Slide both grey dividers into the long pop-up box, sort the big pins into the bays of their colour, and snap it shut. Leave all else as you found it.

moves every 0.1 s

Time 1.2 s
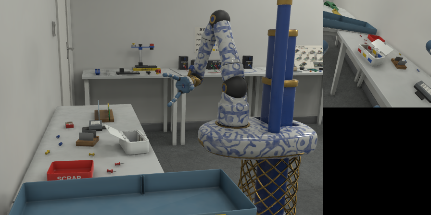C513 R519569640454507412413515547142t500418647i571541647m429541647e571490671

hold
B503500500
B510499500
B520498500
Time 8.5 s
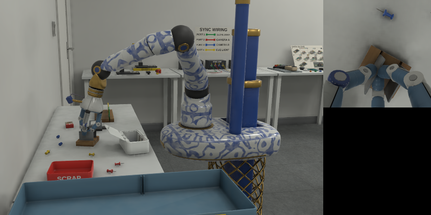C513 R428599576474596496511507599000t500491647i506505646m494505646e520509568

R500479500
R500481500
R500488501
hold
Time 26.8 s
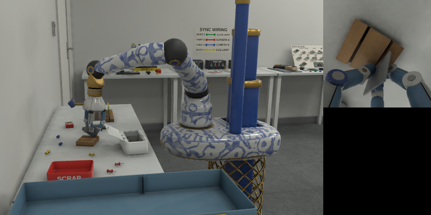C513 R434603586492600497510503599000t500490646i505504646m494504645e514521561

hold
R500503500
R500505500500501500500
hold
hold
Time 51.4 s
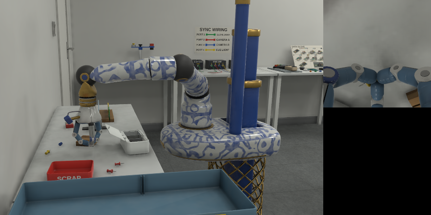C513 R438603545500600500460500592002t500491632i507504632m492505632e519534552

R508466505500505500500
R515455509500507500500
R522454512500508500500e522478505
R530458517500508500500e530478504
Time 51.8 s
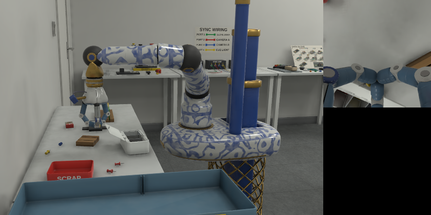C513 R445585549499600500470500595002t500491632i507504632m492505632e525526554

R537466521500508500500e536479505
R543479524501508499500e541483505
R546493526501508499500e544490504
R545511525501508499500
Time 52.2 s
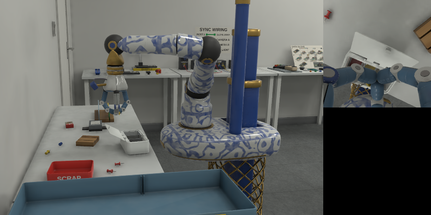C513 R463579559499600499481501598002t500491632i507504632m492505632e542518557

R540526522501508499500
R531538517501508499500
R521544512501507499500
R511539507501505500500e507517491
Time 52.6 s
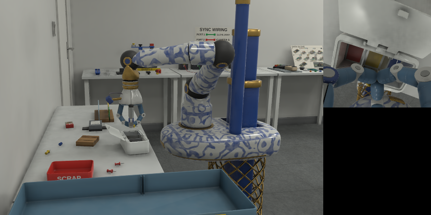C513 R474594566500600500491500600002t500491632i507504632m492505632e554522556

R505529503500503500500e502515492
R502516501500502500500
hold
hold
hold
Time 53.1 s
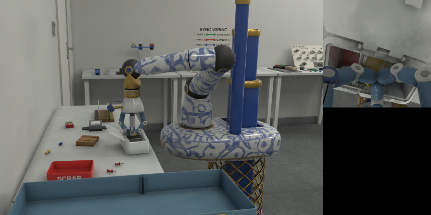C513 R475600566500600500494500600002t500491632i507504632m492505632e555526554

R500500500t500503499i497498498m503497498
R500501500t500501500i499500500m501500500
Rt500499500i501500500m499500500
R500499500t500498499i501501499m499501499
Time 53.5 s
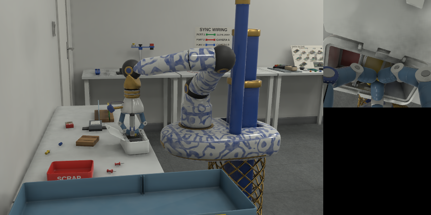C513 R475600566500600500494500600005t500490633i509505633m491506633e555526554

R500498500t500497499i502501499m498501499
R500498500t500497500i502501500m498502500
R500497500t500492500i508504500m493504500
R500495500t500487501i512507500m488506500
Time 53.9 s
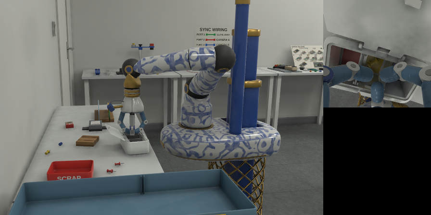C513 R475599566500600500494500600016t500483632i513508632m486508632e555525554

R500488499497498503500t500486501i513508501m487507501
R500481498494497506500t500491500m491505501
R500479495491496510500t500496500
R498483490489495512500i502501500
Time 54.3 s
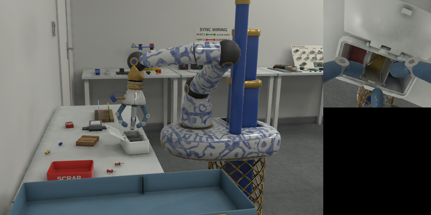C513 R475592564490599490489509599040t500472633i524514633m476514633e560521557

R498486486488494513500
R498489484487494514500e523495510
R497491480487494514500
R496493476488493514500
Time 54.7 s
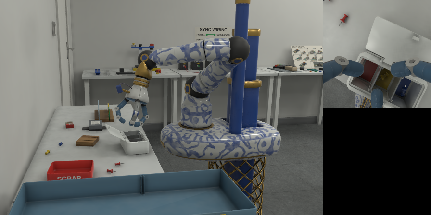C513 R473588557475593473479522595041t500472633i525514633m475514633e569518562

R494495470490491513500
R493498463493490511500e507505500
R491505456499488505500e494509492
R490511453506487500500e482512485
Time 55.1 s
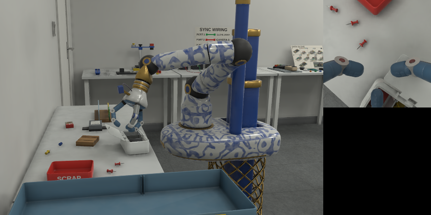C513 R470588542467586461462526589041t500472633i525514633m475514633e571520562

R489516457511488496500e475514482
R491520464513489494500e472516481
R494522474512491494500e475516484
R496521483509493495500e480514488
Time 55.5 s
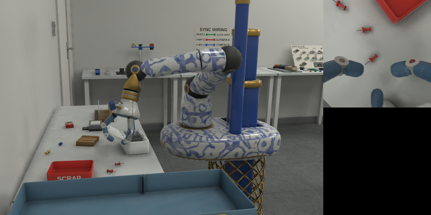C513 R467595527478594472449514585041t500472633i525514633m475514633e561526554

R498513492505496497500
hold
hold
hold
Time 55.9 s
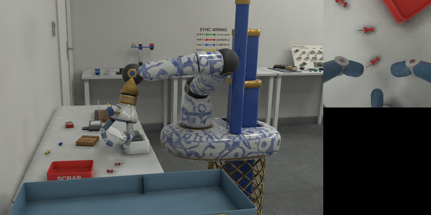C513 R466599525482595476447511584041t500472633i525514633m475514633e558529553

R496511496506497496500t500504500i497498500m503498500
R493521493513495492500t500506500i496497500m505497500
R490527492516494489500i496497500
R493526494515495490500t500504500i495497500m505497500
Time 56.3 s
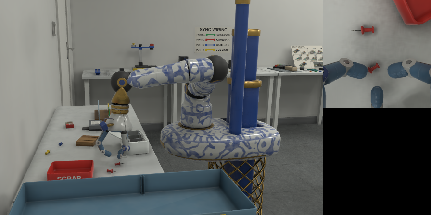C513 R464607523494600492442503581031t500477633i521512633m480512633e548534549

R495523497511496492500t500503500i495498500m505497500e473515494
R498519498506498496500t500503500i495498500m505497500e483504499
R500510500502499498500t500503500i495497500m505497500
Rt500504500i495497500m505497500
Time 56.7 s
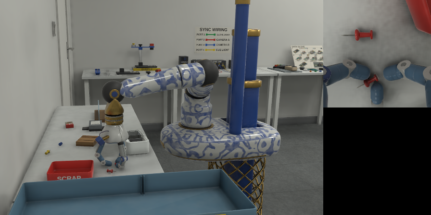C513 R463614522500600500440500580019t500481633i515509633m486508633e540538547

R500501500t500504500i496497500m505497500
Rt500504500i496497500m505497500
Rt500504500i496497500m505497500
Rt500504500i496498500m504498500
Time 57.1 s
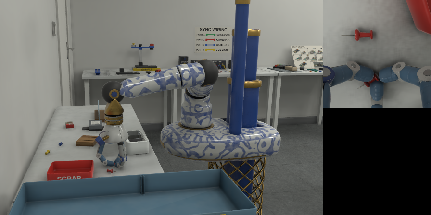C513 R463614522500600500440500580007t500486633i510505633m492505633e540538547

Rt500504500i496498500m504498500
Rt500499500i496498500m499500500
Rt500501499i498499498m503498498
Rt500504497i495497495m506497495
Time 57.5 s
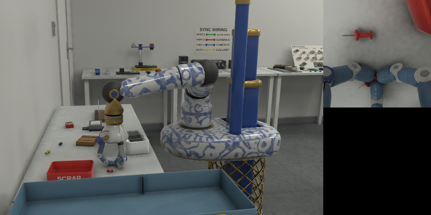C513 R463614522500600500440500580004t500487632i508504632m492504632e540538547

R501498500t500507496i493496494m509495494
R500493500t500506497
R500486500t500505497m507496495
R500481500
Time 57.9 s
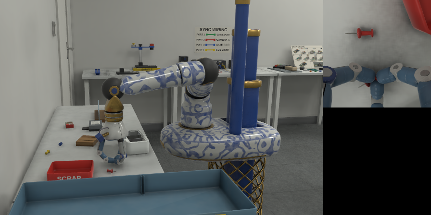C513 R463610522500600500440500580003t500488632i508504632m493504632e540536548

R500479500
R500481500
R500488500
hold
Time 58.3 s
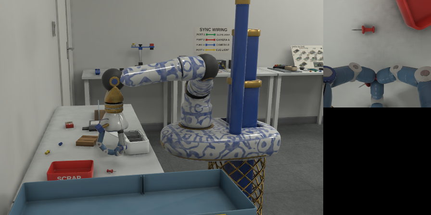C513 R463604522500600500440500580003t500488632i508504632m493504632e540533549

hold
hold
R502494504496503503500
R503488507492505506500
R506483511489507508500
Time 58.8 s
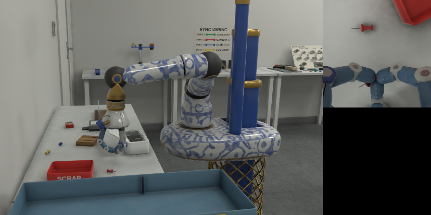C513 R464601523496600494443502582003t500488632i508504632m493504632e544530550

R507484514487508508500
R509484519487510508500
R511485524488511507500
R514487531490513504500
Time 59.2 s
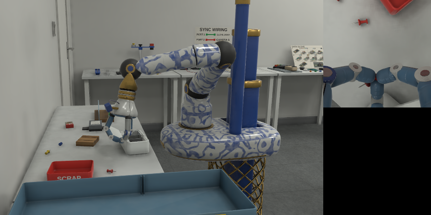C513 R467595531483596478453512588003t500488632i508504632m493504632e557521557

R516490536494515500500
R515495536500515496500e516495507
R513499532506514492500e506502500
R511503528510512489500e497506495
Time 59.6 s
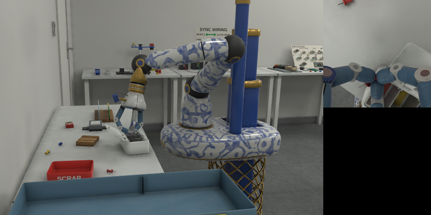C513 R473592545482596479473516595003t500488632i508504632m493504632e565517561

R509506524512511488500
R507510519512510488500
R506513515511509489500
R504515509508506492500
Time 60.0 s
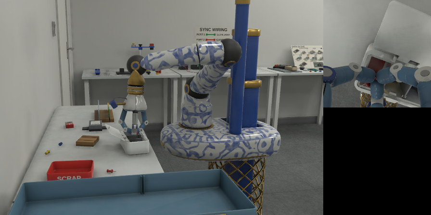C513 R477596554496600495489504599003t500488632i508504632m493504632e560521558

R502514504505503496500i493498496m507495495
R500509501
R500503501501501499500
hold
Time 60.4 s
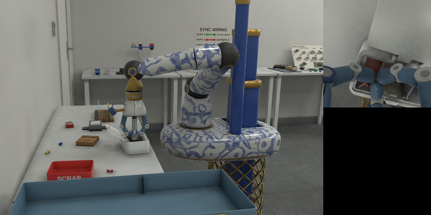C513 R478600555500600500492500600003t500488632i507504632m493504632e558523556

R500500500500500500500
Rt500504498i495498497m505496496
Rt500501499i498499499m502499499
R500500500t500499500i501500500m499500500
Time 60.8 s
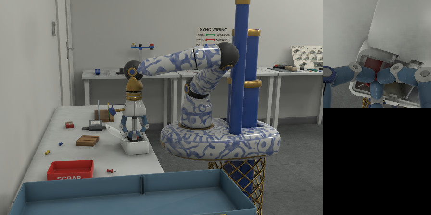C513 R478600555500600500492500600004t500488632i508504632m493504633e558523556

Rt500499500i501501500m499501500
R500499500t500498500i502501500m499501500
Rt500498499i502501499m498501499
R500498500t500494500i506503500m494503500
